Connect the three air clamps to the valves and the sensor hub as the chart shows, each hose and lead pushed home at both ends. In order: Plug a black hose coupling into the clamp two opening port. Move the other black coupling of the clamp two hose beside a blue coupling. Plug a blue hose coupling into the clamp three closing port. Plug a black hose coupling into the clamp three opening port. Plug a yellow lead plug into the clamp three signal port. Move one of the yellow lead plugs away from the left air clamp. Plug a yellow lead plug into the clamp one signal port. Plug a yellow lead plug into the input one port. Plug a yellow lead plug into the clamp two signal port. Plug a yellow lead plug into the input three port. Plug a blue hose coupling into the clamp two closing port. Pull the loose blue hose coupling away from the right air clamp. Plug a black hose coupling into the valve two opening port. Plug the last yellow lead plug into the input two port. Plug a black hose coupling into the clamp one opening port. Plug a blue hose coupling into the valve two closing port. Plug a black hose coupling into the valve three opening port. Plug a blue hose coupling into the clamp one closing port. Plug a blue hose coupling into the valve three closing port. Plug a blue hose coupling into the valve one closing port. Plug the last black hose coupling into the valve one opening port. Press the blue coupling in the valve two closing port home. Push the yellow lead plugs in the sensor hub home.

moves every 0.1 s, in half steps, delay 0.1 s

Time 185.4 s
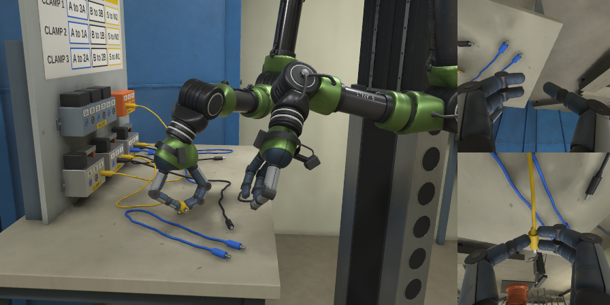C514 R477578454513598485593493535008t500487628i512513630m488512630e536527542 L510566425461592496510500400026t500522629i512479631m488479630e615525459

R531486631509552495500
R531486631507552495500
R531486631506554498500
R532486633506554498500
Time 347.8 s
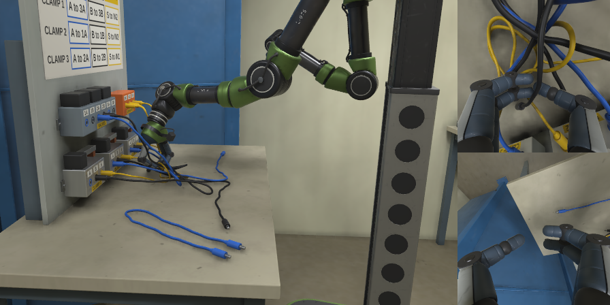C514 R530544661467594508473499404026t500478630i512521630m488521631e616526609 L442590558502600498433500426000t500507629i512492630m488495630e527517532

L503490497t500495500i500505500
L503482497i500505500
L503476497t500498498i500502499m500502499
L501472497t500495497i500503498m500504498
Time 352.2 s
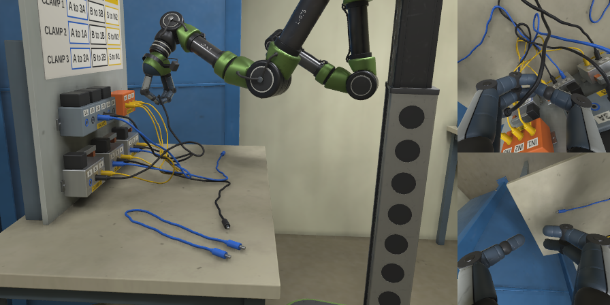C514 R530544661467594508473499404026t500478630i512521630m488521631e616526609 L446539556502600498433500426000t500503630i512497631m488497631e527517532

hold
hold
hold
hold
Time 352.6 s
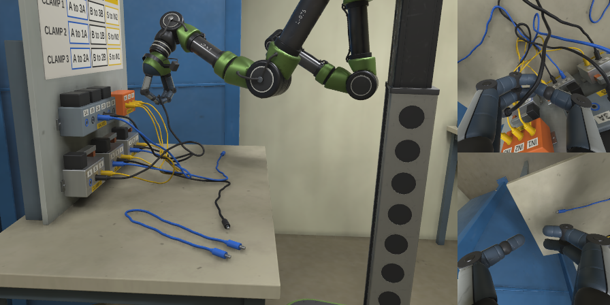C514 R530544661467594508473499404026t500478630i512521630m488521631e616526609 L446539556502600498433500426000t500503630i512497631m488497631e527517532

hold
hold
hold
hold
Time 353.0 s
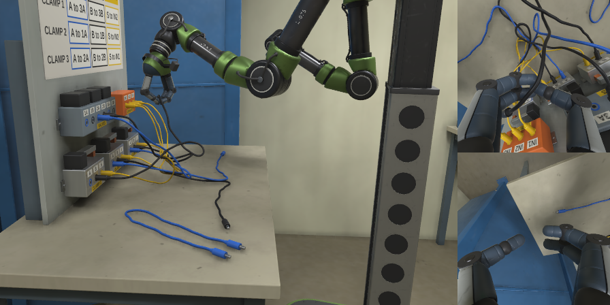C514 R530544661467594508473499404026t500478630i512521630m488521631e616526609 L446539556502600498433500426000t500503630i512497631m488497631e527517532

L508498493501496502500
L513498484501494502500
L526496471503490503500
L535494462503486503500
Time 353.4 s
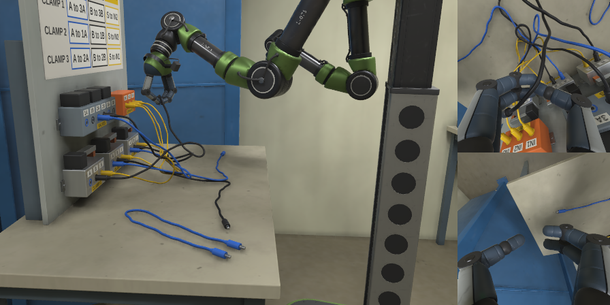C514 R530544661467594508473499404026t500478630i512521630m488521631e616526609 L448538554501600498435500424000t500503630i512497631m488497631e528518531

L547492449504482505500
L555490440505478507500
L559492434505476507500
L559494429505474507500
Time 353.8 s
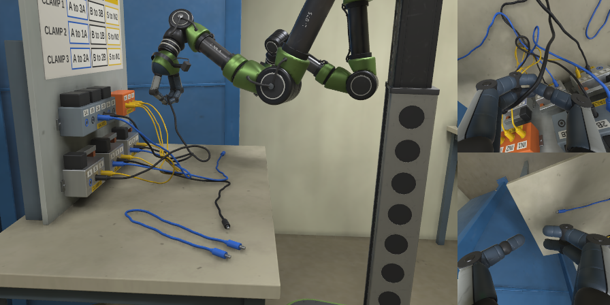C514 R530544661467594508473499404026t500478630i512521630m488521631e616526609 L456537545498600501444500417000t500503630i512497631m488497631e536522525

L556502426502472506500
L553510423501470504500
L548520416501470502500
L543528414500468500500
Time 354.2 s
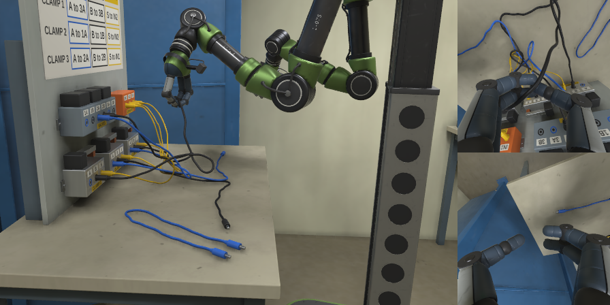C514 R530544661467594508473499404026t500478630i512521630m488521631e616526609 L464538533494600502458500409000t500503630i512497631m488497631e544525519

L541536408499468498500
L539538409499466498500
L535542410499468498500
L533546416500468500500
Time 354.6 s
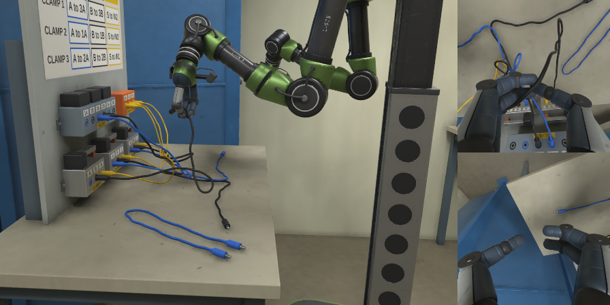C514 R530544661467594508473499404026t500478630i512521630m488521631e616526609 L470545518495600502475500403000t500503630i512497631m488497631e552527514

L530556423500470500500
L525566434498472501500
L517576443498476501500
L512584451498476501500
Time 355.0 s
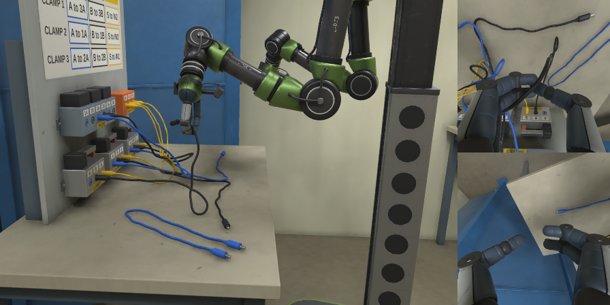C514 R530544661467594508473499404026t500478630i512521630m488521631e616526609 L474555507495600501491500400000t500503630i512497631m488497631e559528512

L509588454500478500500
L508588459500478500500
L512584462500480500500
L514578467498484501500
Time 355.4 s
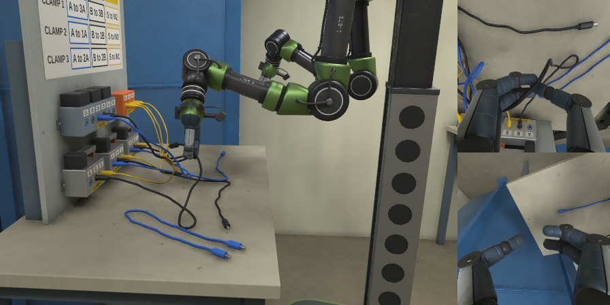C514 R530544661467594508473499404026t500478630i512521630m488521631e616526609 L475569500495600500503500400000t500503630i512497631m488497631e562528511

L516570473498488501500
L518562479500490500500
L520556484
L523550487500496500500
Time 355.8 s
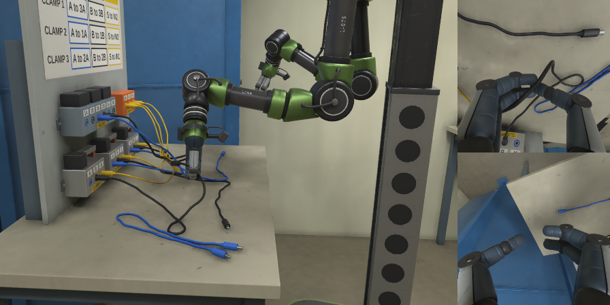C514 R530544661467594508473499404026t500478630i512521630m488521631e616526609 L478580496495600500510500400000t500503630i512497631m488497631e565528510

L524548491498496501500
L524546491
L521542492
L519538493501498502500
